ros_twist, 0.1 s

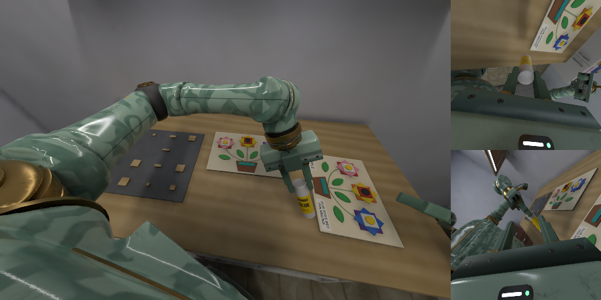R 450 -205 206, 0 100 0, 71 0 -70, 50. L 409 -17 160, -10 -56 -82, 44 -77 47, 30. Base. Head 32 49. Camera 170 41 484, 56 35 -75, 52 -85 0

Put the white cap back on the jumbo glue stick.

right_twist: {linear: {x: 0.000, y: 0.000, z: 0.000}, angular: {x: 0.00, y: 0.00, z: 0.00}}
right_gripper: {position: 0.050}
left_twist: {linear: {x: -0.028, y: -0.069, z: -0.027}, angular: {x: 0.65, y: -0.20, z: -0.11}}
left_gripper: {position: 0.020}
cmd_vel: {linear: {x: 0.000, y: 0.000}, angular: {z: 0.00}}
head: {pan: 0.00, tilt: 0.00}
